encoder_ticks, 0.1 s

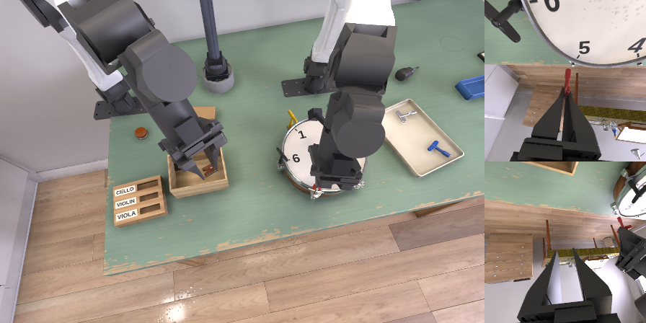R joints 40 11 80 48 94 6, 408 -22 207, 55 36 -75, -53 85 1, 26. L joints 16 4 102 42 91 4, 428 198 127, 51 -12 -85, 20 98 -1, 6. Camera 596 39 612, -44 1 -90, 11 99 -4
2500,2177,2954,2594,3123,2118,26,2225,2094,3210,2527,3087,2090,6

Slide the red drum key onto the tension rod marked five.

2500,2177,2954,2594,3123,2118,26,2216,2097,3223,2508,3071,2053,0
